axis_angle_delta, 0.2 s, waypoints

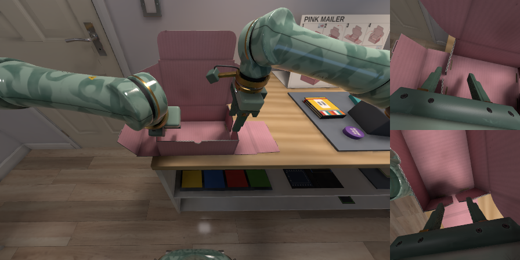R 504 -122 930, 9 1 -100, 100 -1 9, 52. L 505 92 907, 55 1 -83, 0 -100 -1, 60. Base. Head 0 49. Camera 219 0 1208, 66 0 -75, 0 -100 0

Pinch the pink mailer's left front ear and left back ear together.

right position: 0.0 -0.1 -1.0; rotation: 0.00 0.99 0.14 3.6; gripper: 5.3
left position: 0.1 0.5 -0.6; rotation: 0.00 0.88 0.48 0.2; gripper: 4.5
base: 0.0 0.0 0.0
